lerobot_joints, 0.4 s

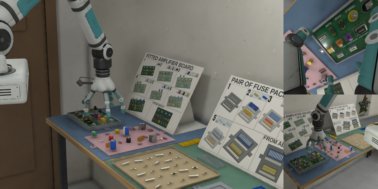R joints -42 49 99 0 32 22, 459 364 70, 0 0 -100, 94 34 0, 145, tips 0 -77 147, 113 -37 129, 48 66 147, -48 66 147, -113 -37 129. Torso joints 761. Base. Camera 214 -1444 650, 21 94 -27, 98 -22 0
{"j1.pos": -42.2, "j2.pos": 48.6, "j3.pos": 99.3, "j4.pos": 0.2, "j5.pos": 32.0, "j6.pos": 22.0, "grip.pos": 92, "thumb_x.pos": 0.0, "thumb_y.pos": -77.2, "thumb_z.pos": 146.8, "index_x.pos": 112.6, "index_y.pos": -36.6, "index_z.pos": 129.0, "middle_x.pos": 48.2, "middle_y.pos": 66.5, "middle_z.pos": 147.2, "ring_x.pos": -48.4, "ring_y.pos": 66.5, "ring_z.pos": 146.8, "little_x.pos": -113.1, "little_y.pos": -36.7, "little_z.pos": 128.7, "t1.pos": 761.3, "forward.pos": 0.0, "left.pos": 0.0, "turn_left.pos": 0.0}

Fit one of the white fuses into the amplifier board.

{"j1.pos": -41.3, "j2.pos": 47.6, "j3.pos": 101.5, "j4.pos": 0.2, "j5.pos": 31.1, "j6.pos": 13.8, "grip.pos": 76, "thumb_x.pos": 0.0, "thumb_y.pos": -69.5, "thumb_z.pos": 147.0, "index_x.pos": 112.2, "index_y.pos": -36.8, "index_z.pos": 129.4, "middle_x.pos": 38.5, "middle_y.pos": 53.5, "middle_z.pos": 147.2, "ring_x.pos": -37.8, "ring_y.pos": 52.5, "ring_z.pos": 146.7, "little_x.pos": -113.7, "little_y.pos": -36.7, "little_z.pos": 129.2, "t1.pos": 761.3, "forward.pos": 0.1, "left.pos": -0.1, "turn_left.pos": 0.0}
